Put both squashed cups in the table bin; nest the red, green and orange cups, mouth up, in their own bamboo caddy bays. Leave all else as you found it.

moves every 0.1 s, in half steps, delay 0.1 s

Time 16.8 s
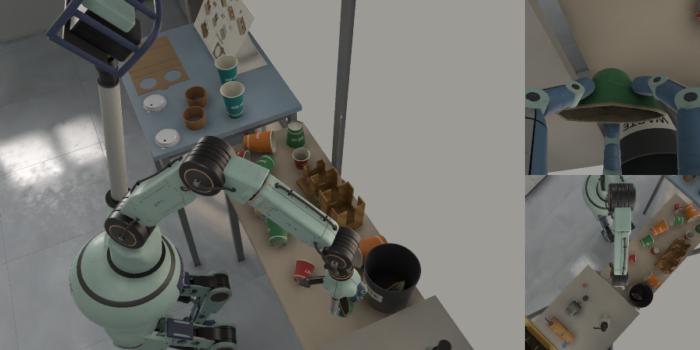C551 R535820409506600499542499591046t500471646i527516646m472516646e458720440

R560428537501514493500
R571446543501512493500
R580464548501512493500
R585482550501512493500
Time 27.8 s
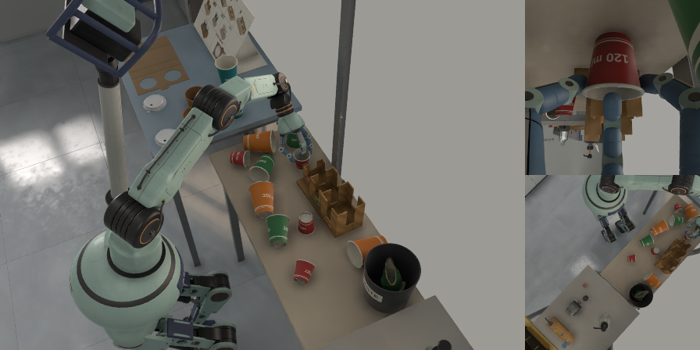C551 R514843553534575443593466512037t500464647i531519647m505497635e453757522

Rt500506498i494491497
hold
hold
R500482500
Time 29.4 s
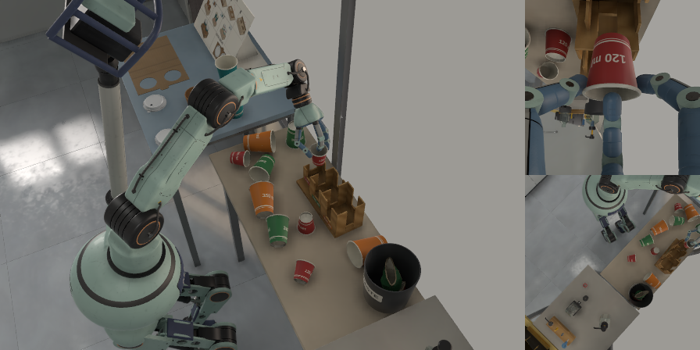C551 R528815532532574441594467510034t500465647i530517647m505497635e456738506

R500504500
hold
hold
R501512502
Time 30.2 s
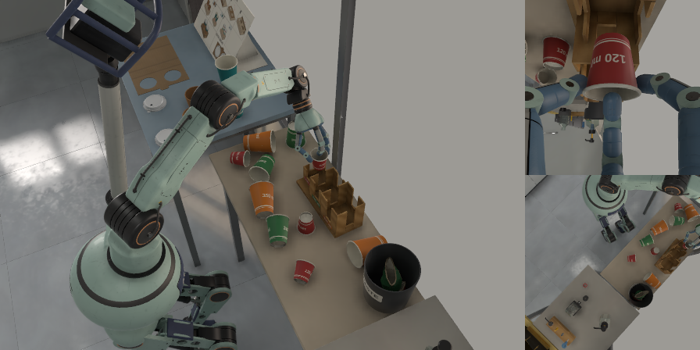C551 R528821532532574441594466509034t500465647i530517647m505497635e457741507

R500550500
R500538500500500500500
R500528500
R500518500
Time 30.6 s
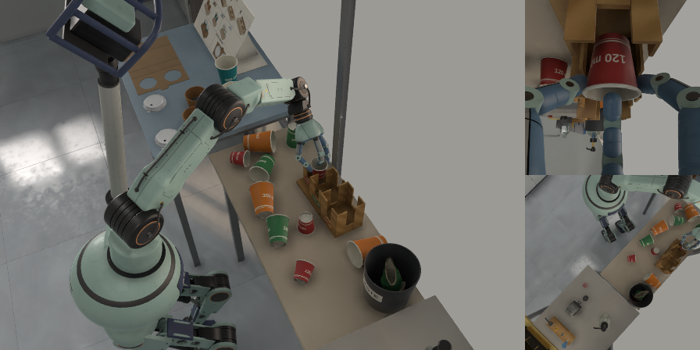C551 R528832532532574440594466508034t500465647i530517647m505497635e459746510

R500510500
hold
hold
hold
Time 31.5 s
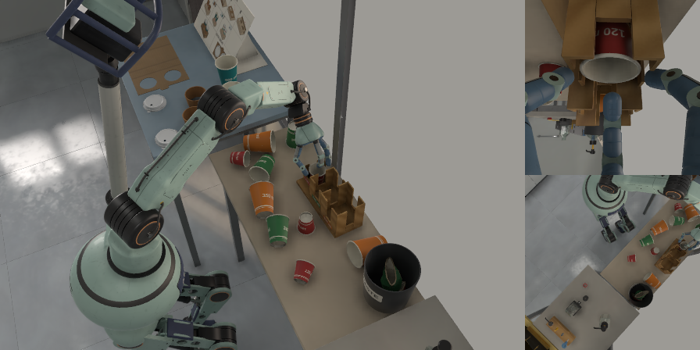C551 R528835532532574440594466508055t500446646i541523647m505497635e460747510

Rt500509501i497499500
Rt500507500
hold
Rt500502500
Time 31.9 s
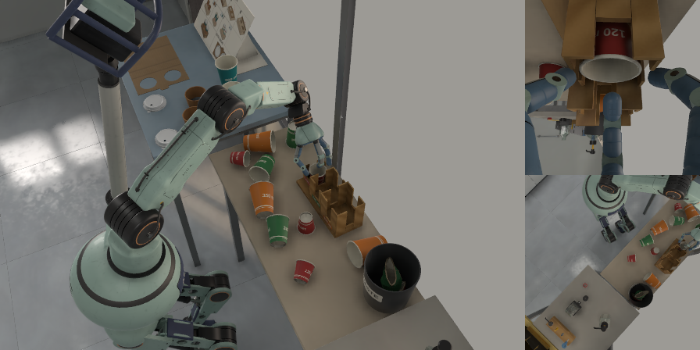C551 R528835532532574440594466508052t500451647i542524647m505497635e460747510

hold
hold
R500486500505496507500
R499472503510490513500
R492462512513482520500
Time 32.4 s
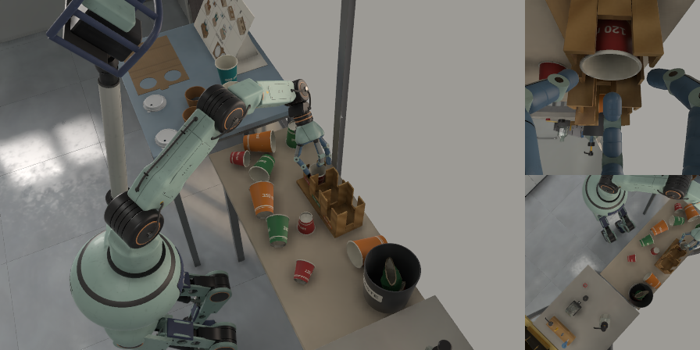C551 R528833532531576443595469510050t500453647i541524647m505497635e459746509

R482462523517476525500
R471472539523472532500
R462484547524470535500
R458496553525470537500
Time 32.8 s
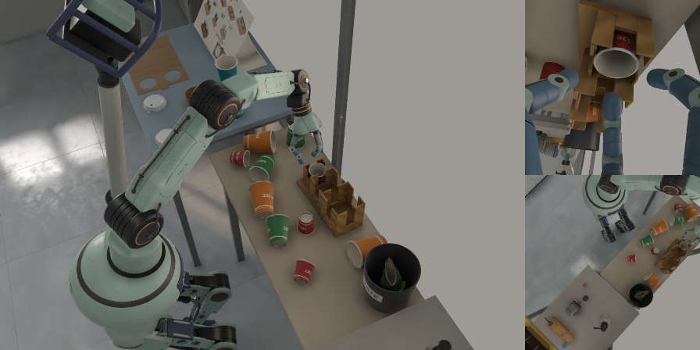C551 R523827539523588459596486524050t500453647i541524647m505497635e457737504

R458504553525470537500
R460508553525470537500
R459510555527468536500
R457512556527468536500
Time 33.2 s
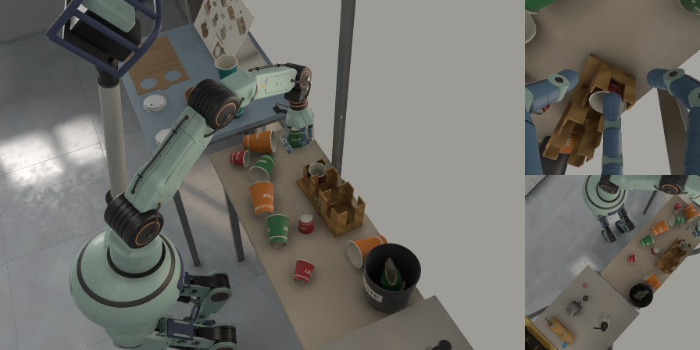C551 R513827551505598479589505545050t500453647i541524647m505497635e456735503

R457516556526470539500
R455520557526470539500
R454520559525470537500
R450522561524470535500
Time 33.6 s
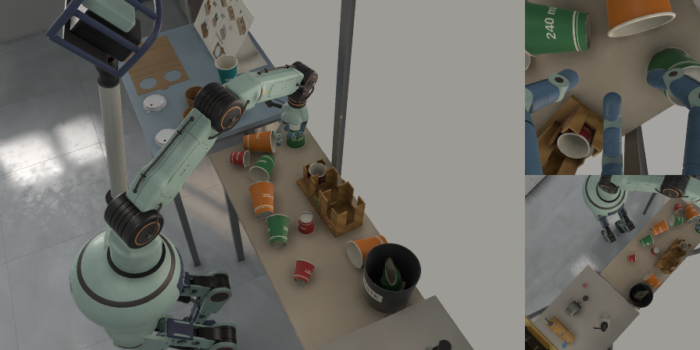C551 R502831564480598496572517567050t500453647i541524647m505497635e459740505

R453524558523472533500
R467520540517482523500
R485512520509492511500
R493506505
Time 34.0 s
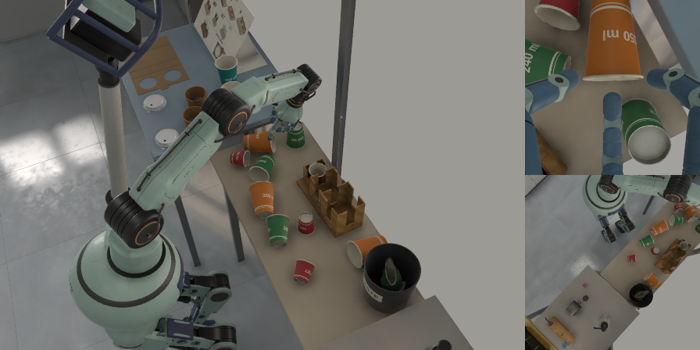C551 R494835574461592504556520580050t500453647i541524647m505497635e462750510

R500502500501498502500
hold
hold
hold
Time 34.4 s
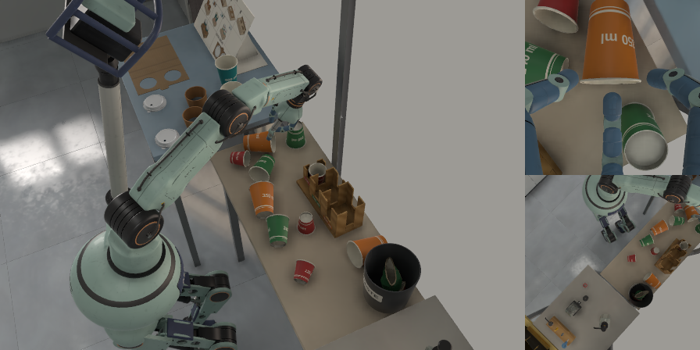C551 R493835574460591505555520581050t500453647i541524647m505497635e462751510

hold
Rt500483500i514508500
hold
Rt500485500i513508500
Ri507504499
Rt500497500
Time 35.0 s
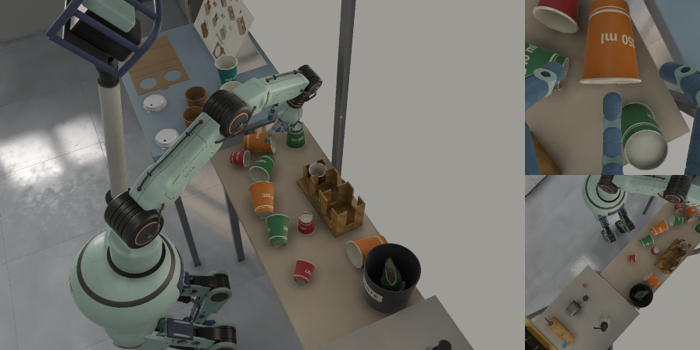C551 R493835574460591505555520581071t500437647i553531647m505497635e462751510

hold
hold
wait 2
R497514499
R497530497
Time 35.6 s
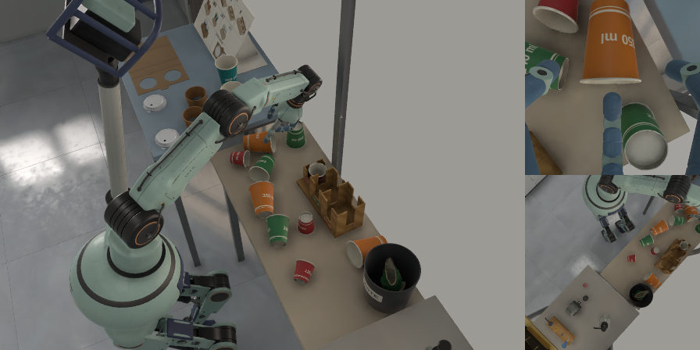C551 R493835574460591505555520581075t500435647i557533646m505497635e462751510

R498546496
R499554498
R499550498
R500538500
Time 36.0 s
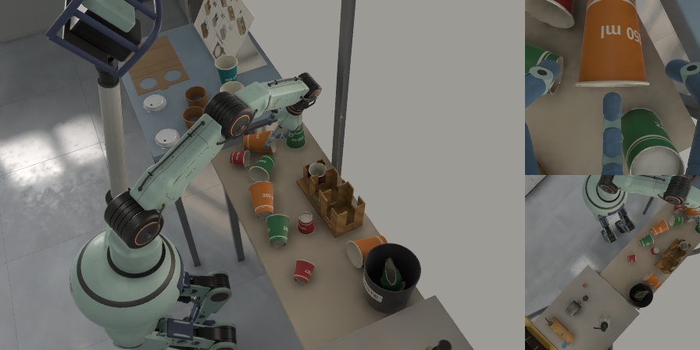C551 R493844574460591504555520581075t500435647i557533646m505497635e463755511

R500522500499500498500
R500512500
hold
hold
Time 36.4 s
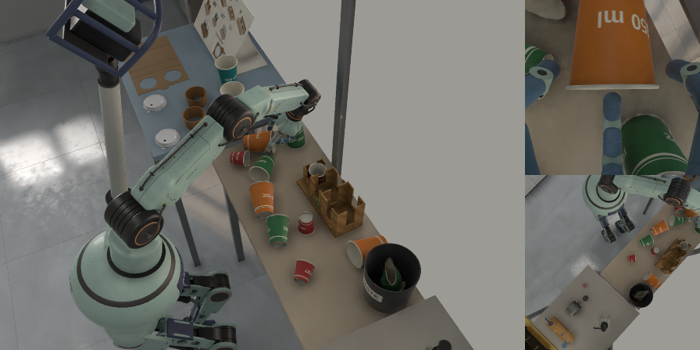C551 R493850574460592504555520581075t500435647i557533646m505497635e464757512

hold
Rt500515500i487493500
hold
Ri489494500
hold
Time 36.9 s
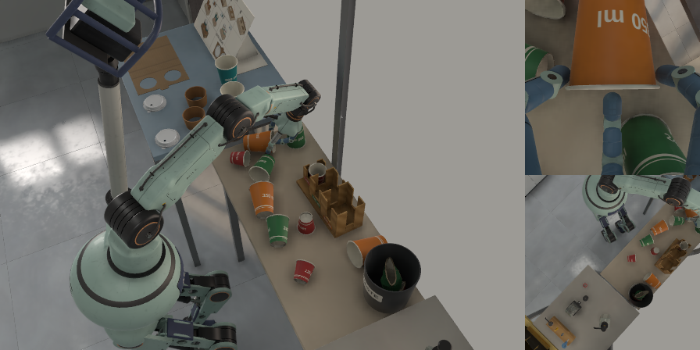C551 R493850574460592504555520581059t500448647i546527646m505497635e464757512

Ri498498500
Rt500502499i497497500
Rt500503499i496495500
Rt500503499i495495500
Rt500504500i495494500
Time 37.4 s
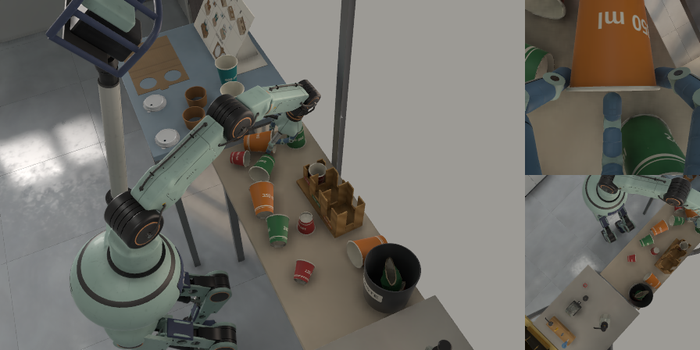C551 R493850574460592504555520581056t500449646i544526647m505497635e464757512

hold
Rt500504501i496494500
hold
R500498500
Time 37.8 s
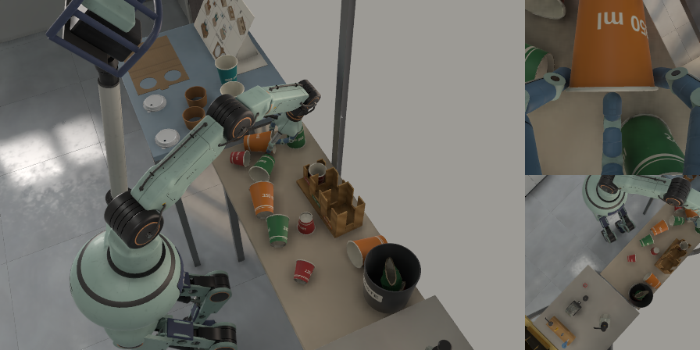C551 R493850574460592504555520581055t500449647i543525647m505497635e464757512

R500482500
R499460498497502499500
R503430492489506494500
R510408483479512487500
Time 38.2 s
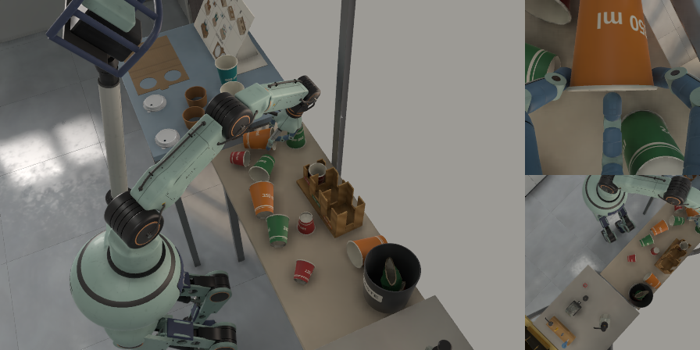C551 R493844573461592503556521580054t500450647i543524647m505497635e463755512

R520402465474516481500
R529408452471518478500
R537420440471518478500
R542428431470518476500
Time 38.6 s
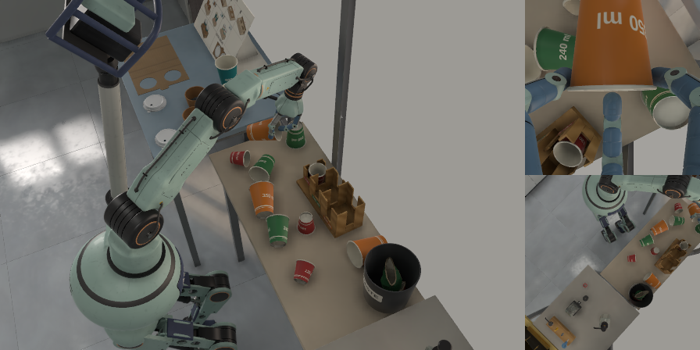C551 R498824565474596489568526568054t500450647i543524647m505497635e459744509

R546438425469518474500
R550444424470520472500
R551450421471522469500
R551454417470520467500
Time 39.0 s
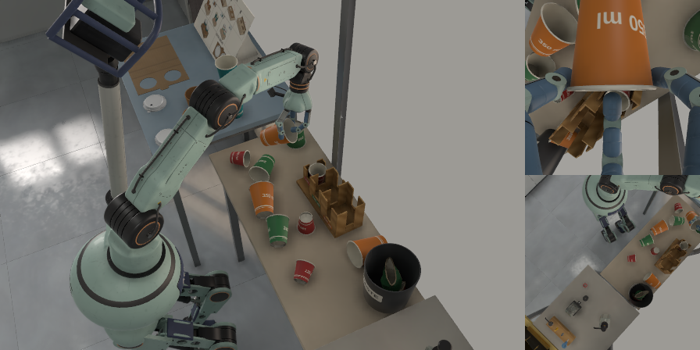C551 R509810548491595471583523551054t500450647i543524647m505497635e457737504

R550460415470520465500
R552462414470522461500
R551466412472520460500
R551470412473520459500
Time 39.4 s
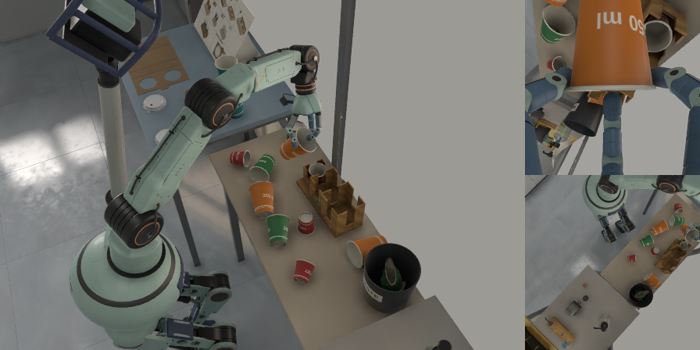C551 R521801530510587452594508533054t500450647i543523647m505497635e455731499

R554474409475520457500
R554480409474518455500
R554488409476516454500
R552496410478514455500
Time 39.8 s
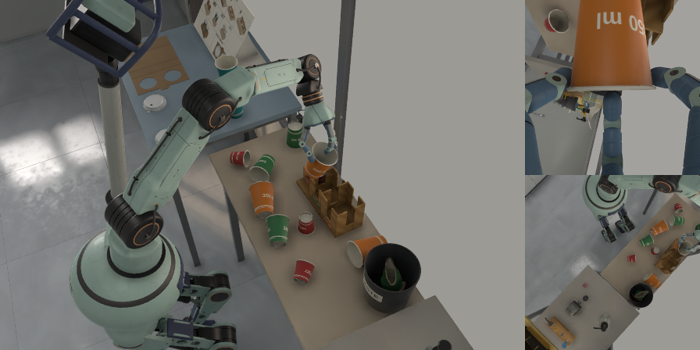C551 R533795510527571435596482520054t500450647i543523647m505497635e455727494

R545506419481510460500
R536516436486506469500
R523518464492504482500
R509514485496502491500
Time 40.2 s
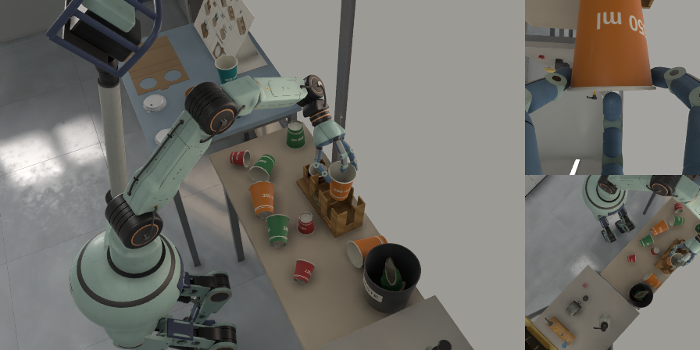C551 R543796494539554425590459517054t500450647i543523647m505497635e457727490

hold
hold
hold
R503514501
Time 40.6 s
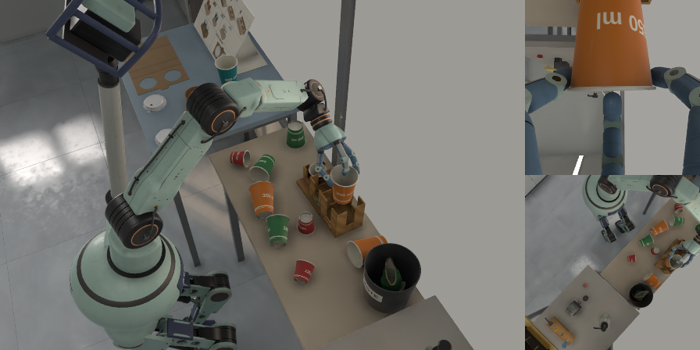C551 R543797493540552425589457517054t500450647i543523647m505497635e457728490

R503530503500502500500
R505552502
R503568501502502499500
R500570500502502499500
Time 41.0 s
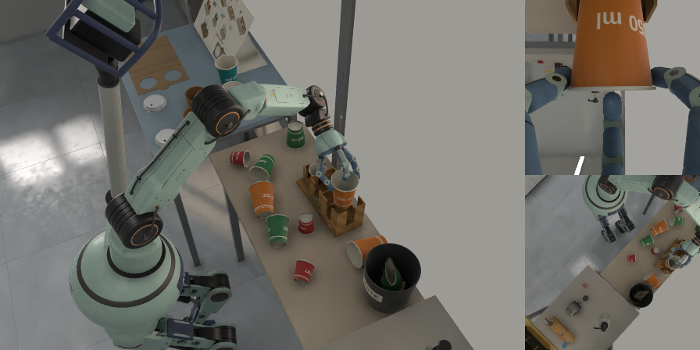C551 R544806493539552424589457516054t500450647i543523647m505497635e460731492

R500564500
R500550500
R500538500
R500522500
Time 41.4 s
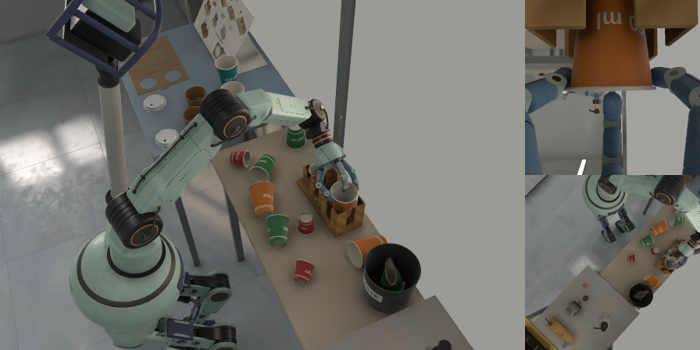C551 R544818493538553424589456515054t500450647i542523647m505497635e463737494

R500512500
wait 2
R500500500
hold
Rt500488500i510506500
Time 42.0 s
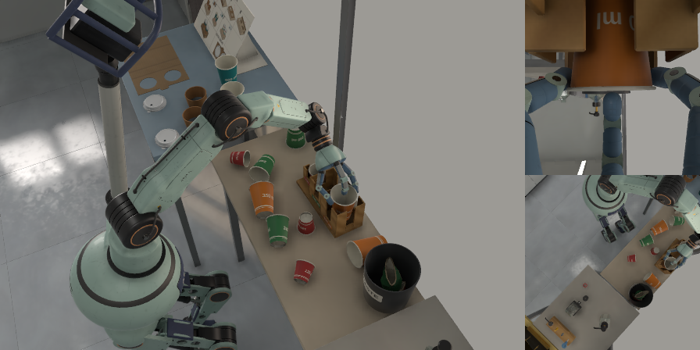C551 R544821493538553424589456515054t500450647i543523647m505497635e464738495

Rt500479498i517510498
Rt500475496i517510498
Rt500492499i509506499
Rt500505501i499501500
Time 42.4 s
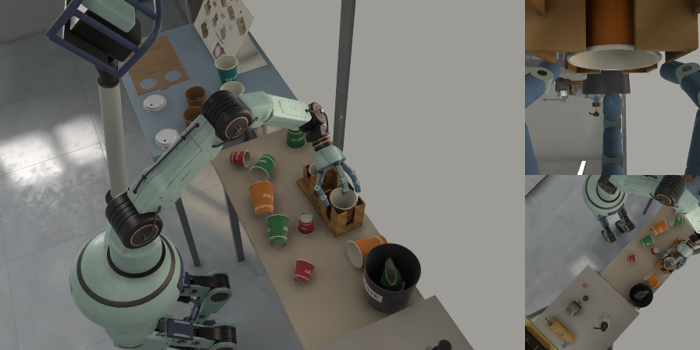C551 R544821493538553424589456515076t500431646i556531646m505497635e464738495

Rt500510502i495498501
Rt500507501
hold
hold
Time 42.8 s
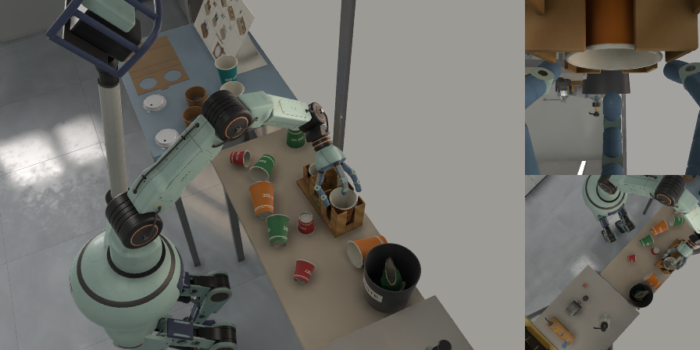C551 R544821493538553424589456515072t500437647i555531646m505497635e464738495

Rt500501500
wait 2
R499490498507506495500
R497476493514512492500
R492464477522520486500
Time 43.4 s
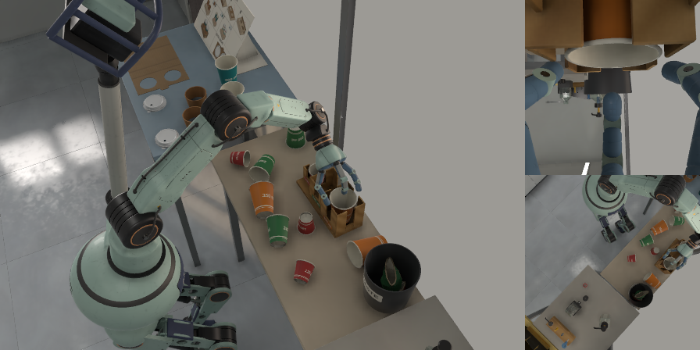C551 R544819493537554425588454510071t500438647i554531647m505497635e464738495

R490458463531528480500
R490460452534530479500
R489466450536532478500
R488472448533532477500
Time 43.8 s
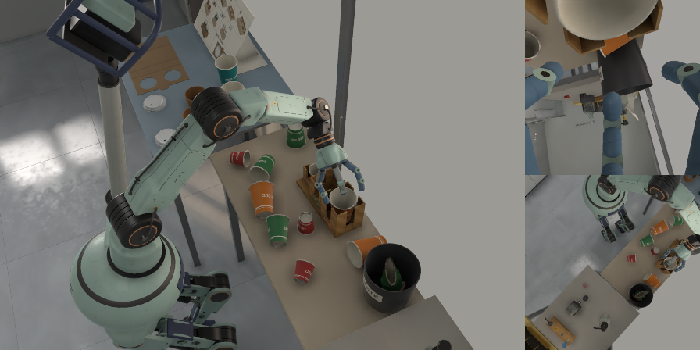C551 R542811485532566432580443482071t500438647i554531647m505497635e460728487

R489478446535532476500
R489486446536532478500
R491492445536532478500
R494502446534532479500
